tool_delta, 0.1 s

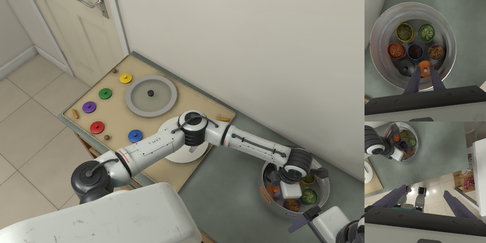R 261 653 63, 0 100 0, 46 0 -89, 128. L 297 948 305, 4 100 4, 4 3 -100, 30. Base. Camera 1808, -2 85 53, 100 3 0

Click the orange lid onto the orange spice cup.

R500500500 L498497469500500500500 B500500500
